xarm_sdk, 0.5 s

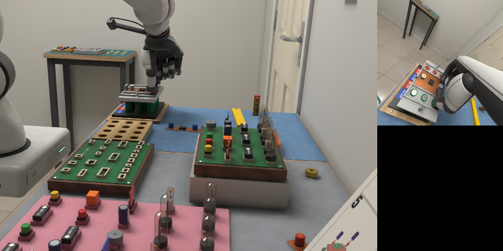R 409 282 71, -3 5 -100, 3 100 5, 8, tips 24 45 154, 25 88 157, 9 61 100, -14 58 87, -31 56 78. Base. Camera 610 -862 338, -8 95 -31, 100 9 4
arm.set_servo_cartesian([409.2, 282.5, 71.1, 177.2, -1.6, 178.4])
arm.set_gripper_position(49)
arm.move_thumb(24.1, 45.4, 154.5)
arm.move_index(24.8, 88.1, 156.9)
arm.move_middle(9.3, 61.1, 99.9)
arm.move_ring(-13.7, 57.6, 87.0)
arm.move_little(-30.9, 56.3, 78.1)
base.move(0.0, 0.0, 0.0)

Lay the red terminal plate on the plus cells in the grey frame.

arm.set_servo_cartesian([427.4, 246.6, 150.2, 176.7, -1.8, 161.5])
arm.set_gripper_position(74)
arm.move_thumb(24.0, 42.9, 154.2)
arm.move_index(24.8, 90.8, 155.9)
arm.move_middle(8.3, 62.2, 105.7)
arm.move_ring(-13.7, 57.3, 93.0)
arm.move_little(-30.1, 55.2, 83.8)
base.move(-0.2, 0.2, 0.0)
